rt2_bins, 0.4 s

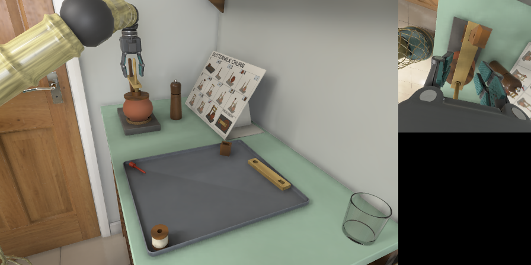R 823 19 232, 0 0 -100, 93 -37 0, 57. Base. Camera 235 -982 521, 63 62 -46, 71 -70 3

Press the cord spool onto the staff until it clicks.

0 127 127 179 127 126 128 116 128 128 128
